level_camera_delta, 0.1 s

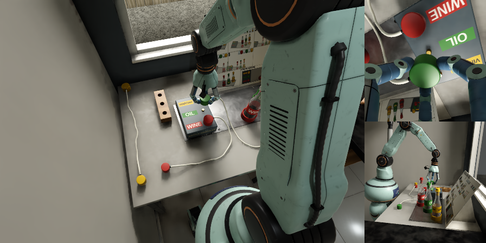R 93 561 448, 9 99 -7, -76 11 64, 35, tips 0 -26 146, 23 13 146, -22 13 147. Base. Head -17 59. Camera 698, 0 86 52, 100 0 0

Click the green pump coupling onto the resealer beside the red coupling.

R500520500500499500485t500527487i467481479m533481478
